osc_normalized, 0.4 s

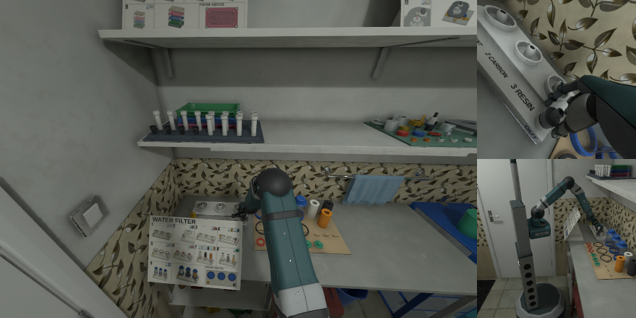R 642 -52 71, 0 0 -100, 99 -12 0, 11, tips -4 28 125, 34 64 125, 7 45 70. Base. Camera 27 149 847, 83 -23 -50, -27 -96 0

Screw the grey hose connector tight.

[0.000, 0.000, 0.000, 0.000, 0.000, 0.000, 1.00, 0.051, 0.025, 0.000, -0.037, -0.035, -0.007, 0.000, 0.000, 0.000, 0.000, 0.000, 0.000]
